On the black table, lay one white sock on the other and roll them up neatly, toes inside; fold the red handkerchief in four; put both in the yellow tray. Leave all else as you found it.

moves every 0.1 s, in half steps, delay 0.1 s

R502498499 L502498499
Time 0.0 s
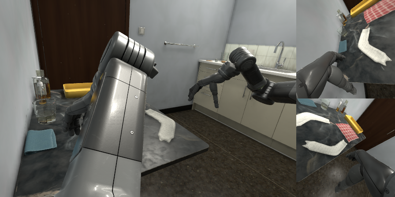C519 R562560416500600500419500558096t515488623i521606624m504606625r487607622l472604602e644549434 L470560335500600500581500442096t515512623i521394624m504394625r487393622l472396602e494550252

B499497502
B498489507
B496478514
B494467521
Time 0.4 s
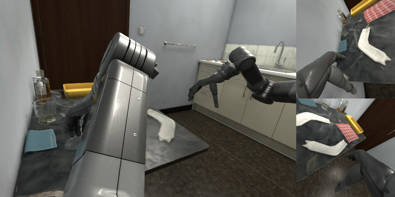C519 R562560416500600500418500557096t515488623i521606624m504606625r487607622l472604602e644548435 L471561334500600500582500443096t515512623i521394624m504394625r487393622l472396602e496551252

B492457527
B491448532
R502498499 L502498499 B490441537
B490436540
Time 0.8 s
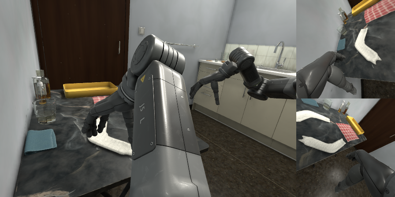C519 R567560426500600500413500550096t515488623i521606624m504606625r487607622l472604602e647548449 L483560336500600500587500450096t515512623i521394624m504394625r487393622l472396602e512550256

B490434542
B490433542
B489433543
B489435541
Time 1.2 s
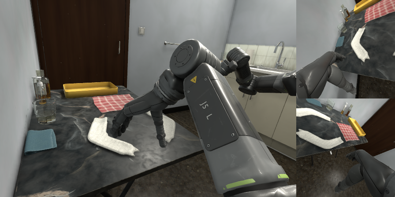C519 R571560439500600500408500539096t515488623i521606624m504606625r487607622l472604602e647549472 L499561340500600500592500461096t515512623i521394624m504394625r488393622l472396602e537551263

B490440538
B492448533
B493455529
B494465522
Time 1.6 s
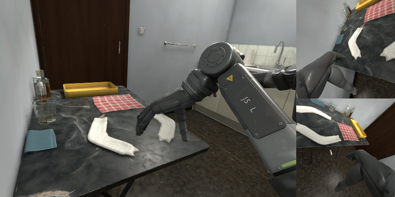C519 R574560452500600500404500529096t515488623i521606624m504606625r487607622l472604602e646549494 L513560346500600499596500471096t515512623i521394624m504394625r488393622l472396602e560551273

B495475516
B497486509
B499494505
B502493510
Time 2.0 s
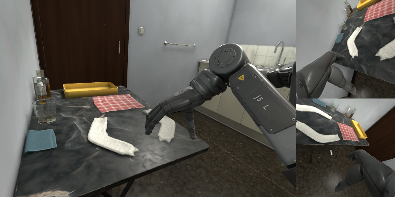C519 R575560457500600500403500525096t515488623i521606624m504606625r487607622l472604602e644549503 L518560348500600499597500475096t515512623i521394624m504394625r488393622l472396602e570551279

B505485521
B508474534
B511464544
B514457553
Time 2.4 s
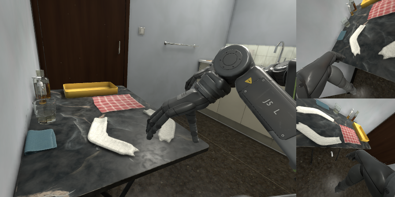C519 R568560457500600500402500518096t515488623i521606624m504606625r487607622l472604602e636549508 L519561344500600500598500483096t515512623i521394624m504394625r487393622l472396602e575551280

B516451563
B518447570
B520443575
B522440577
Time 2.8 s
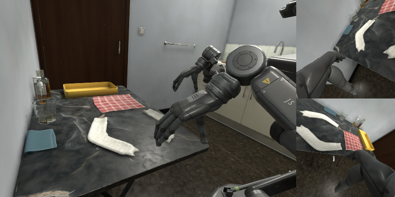C519 R551560459500600500400500499096t515488623i521606624m504606625r487607622l472604602e610549521 L524561339500600500600500502096t515512623i521394624m504394625r487393622l472396602e590551286

B522439580
B522439580
B521440578
B520443573
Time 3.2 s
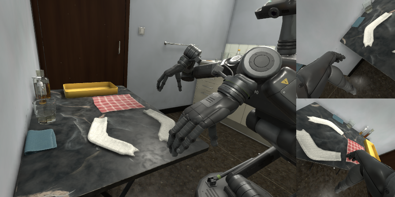C519 R529560457500600500403500476096t515488623i521606624m504606625r487607622l472604602e572549531 L531561335500600500597500525096t515512623i521394624m504394625r488393622l472396602e608551297

B518448568
B516455560
B513462551
B510468541
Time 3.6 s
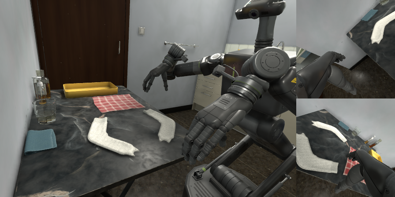C519 R512560452500600500410500457096t515488623i521606624m504606625r487607622l472604602e539549532 L537560332500600500590500543096t515512623i521394624m504394625r488393622l472396602e620551310

B507477529
B504486518
hold
hold
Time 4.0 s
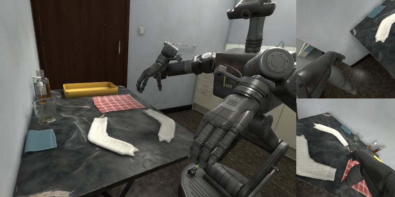C519 R505560448500600500413500450096t515488623i521606624m504606625r487607622l472604602e523548530 L540560331501600500587500550096t515512623i521394624m504394625r487393622l472396602e626551317

hold
hold
hold
hold
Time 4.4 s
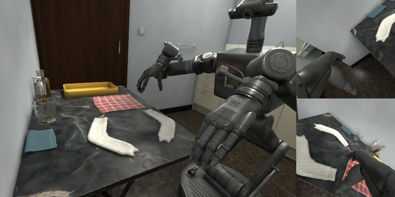C519 R506560448500600500413500451096t515488623i521606624m504606625r487607622l472604602e523548530 L540561330500600500587500550096t515512623i521394624m504394625r488393622l472396602e626551317

hold
hold
R468512476500494500500t500504501i500497501m500496500r500496500l500497502 L467512524t500497501i500503501m500504500r500504500l500503502
R434526453500490500500t500509501i500491501m500491500r500491500l500493504 L433526549500498500500t500491501i500509501m500509500r500510500l500507504
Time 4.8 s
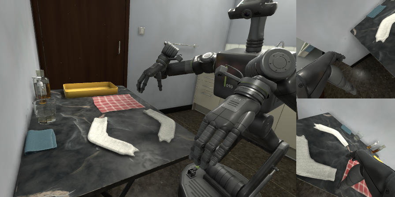C519 R505560448500600500413500450096t515488623i521606624m504606625r487607622l472604602e523549530 L540561331500600500587500550096t515512623i521394624m504394625r487393622l472396602e626551317

R412538436500486500500t500511501i500489501m500488500r500488500l500491504 L409536566t500489501i500511501m500512500r500512500l500509505
R411538437500486500500t500513500i500488500m500488500r500488500l501491504 L409536566t500489500i500512500m500512500r500512500l501509504
R412534436499486502500t500512500i500489500m500488500r500488500l501492503 L411534568501498502500t500489500i500511500m500512500r500512500l501510504
R412534436499486502500t500512500i500489500m500488500r500488500l500491502 L411534568t500488500i500511500m500512500r500512500l500509502
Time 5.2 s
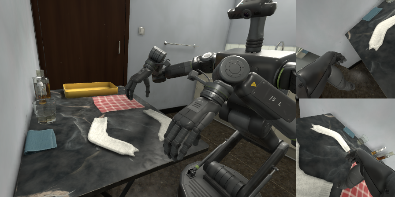C519 R489567436501600501418501443076t515502624i521592625m504593625r488593622l472594607e520553522 L523568342501600500586499550077t515500624i521408625m504407625r488407622l472406607e611554324

R412534434499486502500t500514500i500488500m500488500r500488500l500487502 L411534568499496502500t500487500i500512500m500512500r500512500l500510501
R412536434499486502500t500513500i500489500m500488500r500488500l500486501 L411534566t500488500i500511500m500512500r500512500l500512500
R410536435499486502500t500511500i500488500m500488500r500488500l500487500 L411534568t500489500i500512500m500512500r500512500l500512500e425496564
R412536434499486502500t500505500i500493500m500493500r500495500l500495500 L411534566500498500500t500490500i500507500m500507500r500505500l500506500e430490566
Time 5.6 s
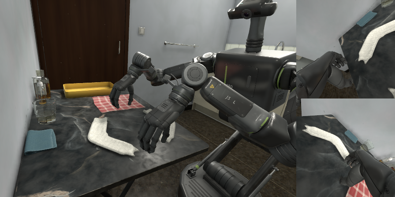C519 R472575424501600500424501436046t515517624i521578626m504578625r488578622l473579609e517556509 L505575355501600500585500552048t515485624i521422626m504422625r488422622l473420609e595556336

R412534434499486502500t500507499i500495499m500498499r500495500l500496500 L413534565501498502500i500506500m500505500r500505500l500505500
R417530439499486502500t500499500i500498500m500498500 L418532562501498502500t500498500i500503500m500503500r500503500l500503500
R446520459499490502500t500503500i500497500m500497500r500497500 L447520540t500501500i500501500m500501500
Rt501510498i500494499m500496499 L478506517t500495499i500504499m500502499
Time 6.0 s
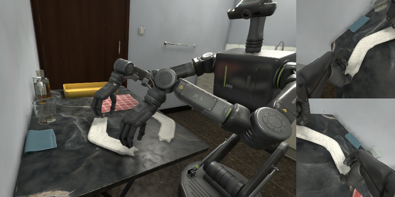C519 R455582413501600500430501429035t515522624i521572625m504573625r488572622l473573609e514555494 L489582368501600500585499553034t515478624i521429626m504429625r488429622l472427609e582554349

R498496494t500501500i500499500m500499500r500499500l500499500 Lt500498500i500501500m500501500
Rt500506499i500496500m500498500 Lt500496500i500503500
Rt499496501i500502501m500500501 Lt500492498i500504499m500503499
R502498499 Lt500501500i500499500m499500500
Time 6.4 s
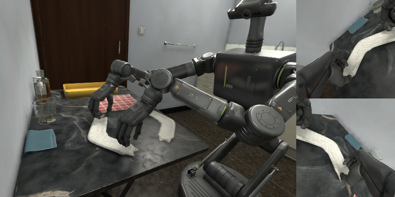C519 R454582411500600500431500428027t515527624i521568625m504570625r488571622l472572609e514554491 L488582369500600500585500553029t515475624i521432625m504430625r488429622l472427609e580553352

Lm500499500
R504494499 Lm500499501
L504496499
hold
